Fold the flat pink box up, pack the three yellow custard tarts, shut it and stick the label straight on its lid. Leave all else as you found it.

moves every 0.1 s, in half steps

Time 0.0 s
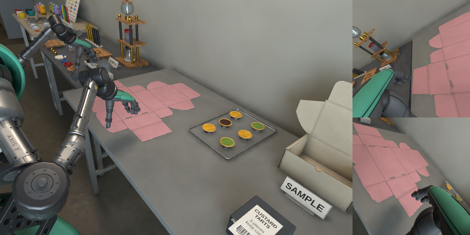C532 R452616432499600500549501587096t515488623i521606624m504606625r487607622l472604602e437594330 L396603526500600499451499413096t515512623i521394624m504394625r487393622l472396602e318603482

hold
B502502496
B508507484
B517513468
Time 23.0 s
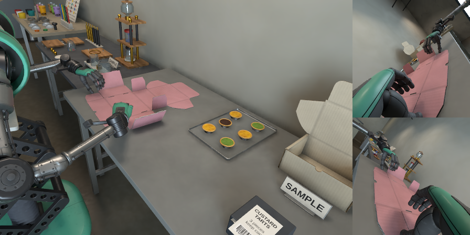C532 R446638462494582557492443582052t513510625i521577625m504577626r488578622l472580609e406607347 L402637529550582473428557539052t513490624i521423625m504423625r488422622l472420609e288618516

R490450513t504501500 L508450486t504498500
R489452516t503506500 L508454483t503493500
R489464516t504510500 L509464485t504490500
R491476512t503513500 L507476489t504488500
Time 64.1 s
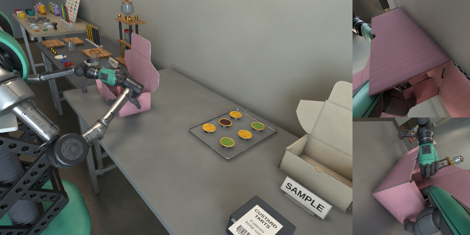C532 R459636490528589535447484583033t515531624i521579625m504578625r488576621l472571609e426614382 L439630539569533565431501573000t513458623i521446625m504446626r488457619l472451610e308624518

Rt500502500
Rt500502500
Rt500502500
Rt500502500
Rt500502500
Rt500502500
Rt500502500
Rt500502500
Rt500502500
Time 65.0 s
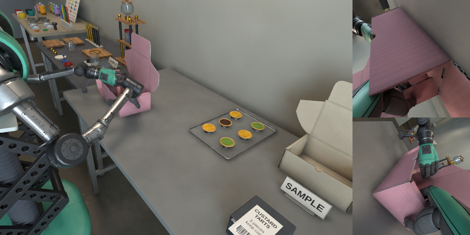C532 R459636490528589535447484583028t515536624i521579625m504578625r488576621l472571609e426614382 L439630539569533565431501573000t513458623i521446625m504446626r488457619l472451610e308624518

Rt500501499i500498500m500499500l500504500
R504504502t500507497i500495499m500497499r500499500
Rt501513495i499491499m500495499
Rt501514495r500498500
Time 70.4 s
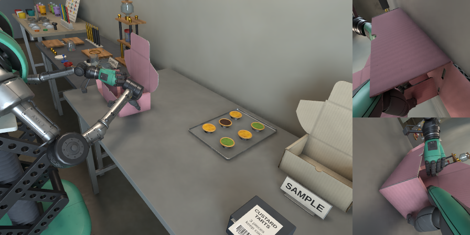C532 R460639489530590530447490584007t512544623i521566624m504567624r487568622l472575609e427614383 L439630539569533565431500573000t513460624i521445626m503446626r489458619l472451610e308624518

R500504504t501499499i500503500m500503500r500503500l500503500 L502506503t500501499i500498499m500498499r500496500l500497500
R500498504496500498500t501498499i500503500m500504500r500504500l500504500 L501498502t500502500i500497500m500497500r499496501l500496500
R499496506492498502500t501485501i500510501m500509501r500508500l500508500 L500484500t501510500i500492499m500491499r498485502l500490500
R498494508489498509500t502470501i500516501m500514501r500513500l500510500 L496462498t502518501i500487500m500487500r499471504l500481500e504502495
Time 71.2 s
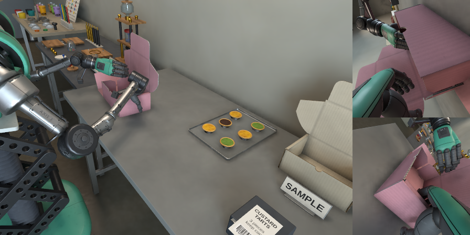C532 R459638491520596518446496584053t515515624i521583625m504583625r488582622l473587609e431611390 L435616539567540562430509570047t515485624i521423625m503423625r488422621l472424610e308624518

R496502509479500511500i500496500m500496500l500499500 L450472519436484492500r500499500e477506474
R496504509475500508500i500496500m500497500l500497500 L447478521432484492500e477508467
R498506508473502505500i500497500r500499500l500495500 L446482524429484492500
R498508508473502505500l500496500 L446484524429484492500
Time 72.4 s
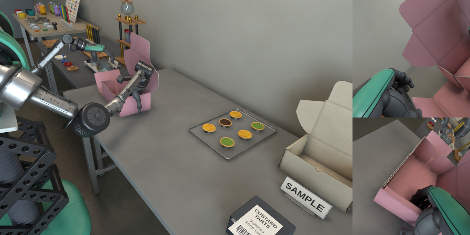C532 R458641493511598485446519582050t515513625i521577625m504578625r487579622l473581609e437604407 L410616564537592511413538470048t515485624i521422625m503422625r488421621l472420610e315627512

L470542577467454497500e516508483
Rt500503500 L468554559471460483500e498516454
Rt500504500i500502501 L485568521471472476500e476514449
L508576486468484475500e460508461
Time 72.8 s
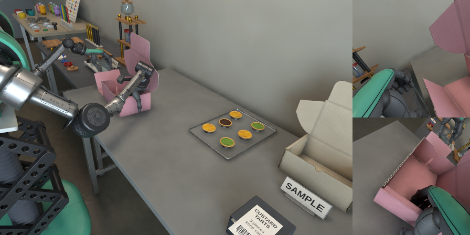C532 R458641493510598485446518582049t515513625i521577625m504578625r487579622l473581609e437604407 L405624575541591502426534442048t515485624i521422625m503422625r488421621l472420610e315629506

Rt500504500 L526572463469494477500e462504472
Ri500503501 L534564456472498482500e469502479
Rt500504500 L530552458481500488500e476500487
L524542466490500495500e484500486
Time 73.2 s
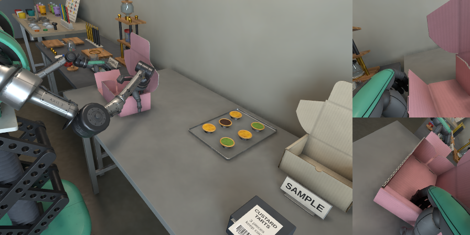C532 R458641493510598486446518582047t515515625i521577625m504578625r487579622l473581609e437604407 L411639566554583485434531431048t515485624i521422625m503422625r488421622l472420610e309629502

R499524498493502497500i501504501 L521524473496500498500e496502486
L521510473e496500493
R500524500 L519504477e491500501
L514500484t499504501e490498506
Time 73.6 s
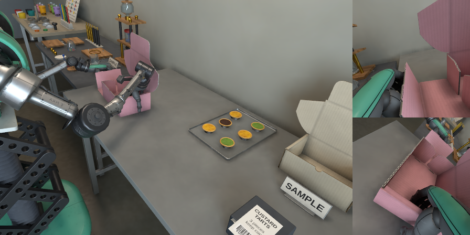C532 R458641493510598485447518583047t515516625i521577625m504578625r487579622l473581609e436604407 L414641561555582484435531431044t515481624i521422625m503422625r488421621l472420610e307629501

Ri500505500 L509494492t501505501
Rt500502499 L507482496497500499500t503506501
L507464496495500496500t505507501
Ri500506501 L508450490491500494500t506507501
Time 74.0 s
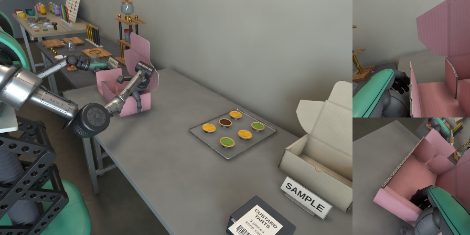C532 R458641493510598485447518583046t515516624i521577625m504578625r487579622l473581609e437604407 L415637560556581483435530430046t511482624i521422625m503422625r488421622l472420610e307629503

L513444483488500491500t507507501
L517446478485500491500t508506501
L517458478486502492500t509507501
Rt500501501i500507501 L514474484t510507501
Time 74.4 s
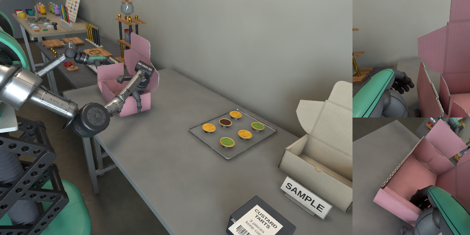C532 R458641493510598485447518583047t515516624i521577625m504578625r487579622l473581609e437604407 L417626556561576476437528428046t513483624i521422625m503422625r488421621l472420610e310629503

L504486500498500501500t509507500
L493498516505500504500t506507500
Ri500508501 L484516531511500507500
L478538537515500509500t501502500
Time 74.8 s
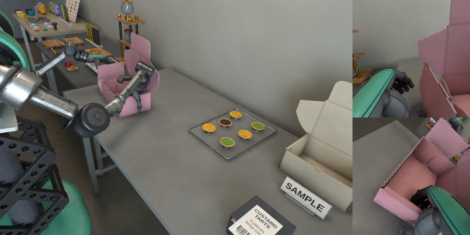C532 R458641493510598485447518583048t515515624i521577625m504578625r487579622l473581609e437604407 L416626558559578478436529429052t520489625i521422625m503422625r488421621l472420610e309629505

L485558526512500509500
L496570512509498506500t499499500
L504562500505498504500t497497500
Rt499502500 L507542496t496496500
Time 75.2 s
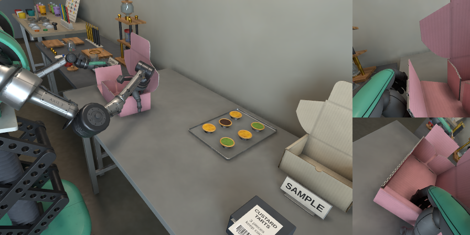C532 R458641493510598485447518583048t515515624i521577625m504578625r487579622l473581609e437604407 L414637561556582484435531431052t519489625i521422625m503422625r488421621l472420610e306628504

Ri500508501 L505522497t496496500
hold
Ri499509501
Rt500501500
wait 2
Ri500510501
Rt501502500 L503500501
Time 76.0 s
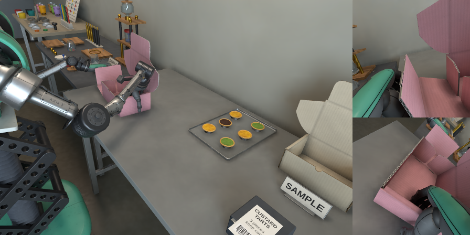C532 R458641493510598485446518583048t514515624i521577625m504578625r487579622l473581609e437604407 L414640561555582484435531431048t515485625i521422625m503422625r488421621l472420610e306629503

hold
L501500502
Ri500511500
hold
Rt500501500
L505504497
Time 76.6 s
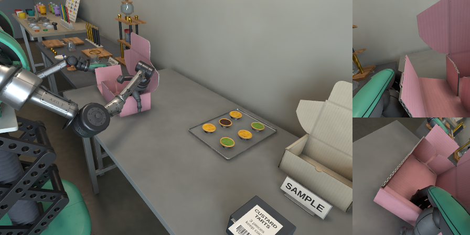C532 R458641493510598485447518583048t515515624i521578625m504578625r487579622l473581609e437604407 L414640561555582484435531431048t515485625i521422625m503422625r488421621l472420610e306629503

Ri500511501 L510506489500502500500
L519502477500506500500
L524494466499512498500
L528476462500522496500
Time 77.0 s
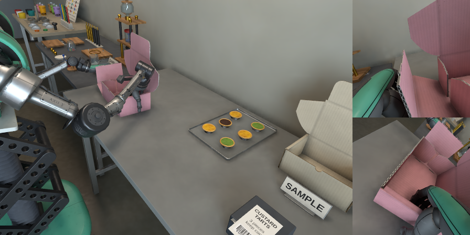C532 R458641493510598485447518582048t515515624i521577625m504578625r487579622l473581609e437604407 L417639555555581481431531434048t515485625i521421625m503422625r488421622l472420610e307629502

Ri500512500 L528458462500536493500e501490544
L531444462501548490500e507484561
L535444457503554486500
Ri500512501 L538450455508558483500i501502500
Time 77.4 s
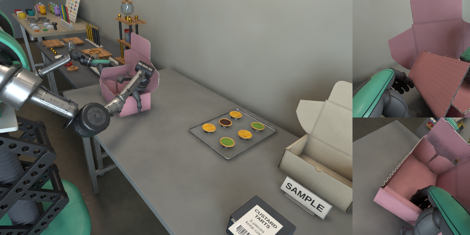C532 R458641493510598485447518582048t515515624i521578625m504578625r487579622l473581609e437604407 L423628546553578465417539460048t515485625i520422625m503422625r488421621l472420610e308626512

L540458454512560478500
Ri500512501 L539468460519560474500
L533480466527560472500e554490528
L525490473534558472500i501499501e554490523
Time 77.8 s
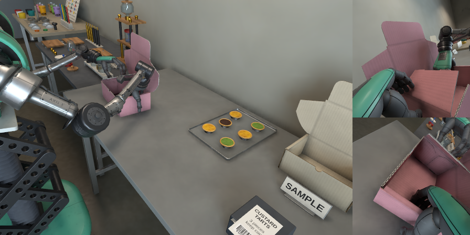C532 R458641493510598485447518583048t515515624i521578625m504578625r487579622l473581609e437604407 L429621538550575456418557504047t515485625i521423625m503423625r488421621l472419610e316623521

Ri500513500 L517498482539556471500i500499500m501498501e551488522
L513502490543552471500m501498501
L509504492547548473500
Ri500513501 L508510490553542479500
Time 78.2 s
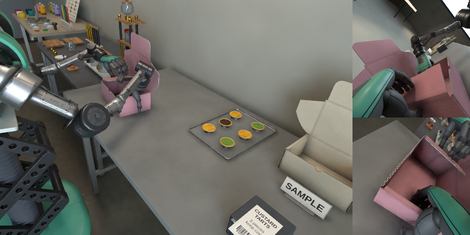C532 R458641493510598485447518583048t515515624i521578625m504578625r487579622l473581609e437604407 L431621535550578463439562549050t515486625i521422625m504421626r488421622l472419610e326620526

L508514490556534484500
L510520489557522493500
L510524489555512502500t501498499m500501499
Ri500514500 L508524490545504508500
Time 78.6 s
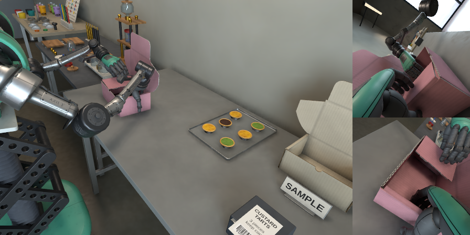C532 R458641493510598485447518583048t515515624i521578625m504578625r487579622l473581609e437604407 L433625534549587488450539577049t515486624i521422625m504421625r488421622l472419610e327617530

L507520493531500509500
L505516497518498506500
L504510500508498502500t501497500
hold
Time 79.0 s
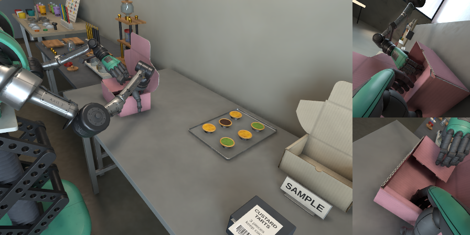C532 R458641493510598485447518583048t515515624i521578625m504578625r487579622l473581609e437604407 L433627533546589500448527581049t515486624i521422625m504422625r488421622l472419610e326616532

Lt501497501i500500501
hold
Lt501498500m500502500r500503500l500501500
Ri500515500 L502506503t500499500m500504501r500505500l500503500
L500510504501500502500r500505500
L499514506506498501500t500499500i500500499m500505500r500505500l500503500
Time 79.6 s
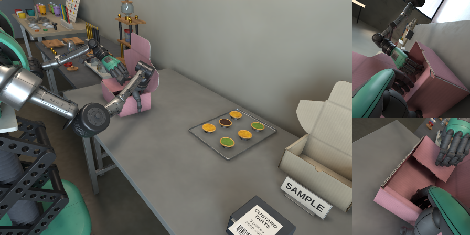C532 R458641493510598485447518583048t515515624i521578625m504578625r487579622l473581609e437604407 L433627533546589500448527581048t515486624i521421626m504425626r488426622l472422610e326616532

L498518508507498500500m500506500r500505500l500503500
L496520509507498500500t500499500i500502500m500501500r500503500l500504500
L497520511507500500500t501492499i500505499m500501499l500504500
L497520511507500500500i500505500
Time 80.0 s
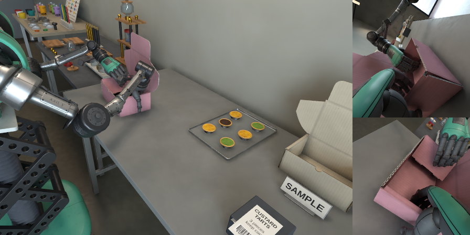C532 R458641493510598485447519583048t515515624i521578625m504578625r487579622l473581609e437604407 L432630535546589505447522582044t515484624i521423625m504427625r488430622l472426610e324616532

L497518511506500501500t500493499i500505499m500503499r500501500l500503500
L497516511506498501500t500496500i500505500r500502500
L497514511504498502500t500497500i500505500m500504500r500503500l500503500
L497512511504500502500t500497500i500505500
